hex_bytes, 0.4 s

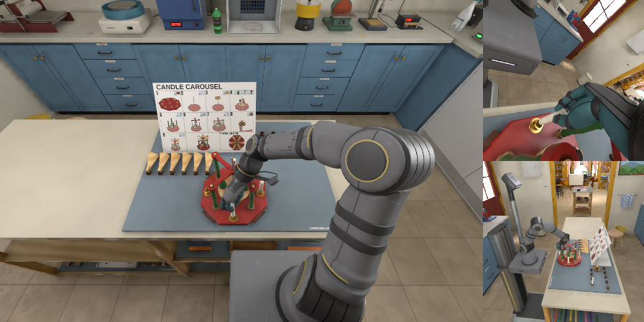R -26 599 292, -1 100 -2, -77 -2 -64, 6, tips 13 31 104, 20 48 105, 5 51 105. Base. Head 0 52. Camera 721, 0 78 62, 100 0 0

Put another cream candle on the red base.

7F87FE85F8107C3819FFF800800800800800800800800800800800800800800
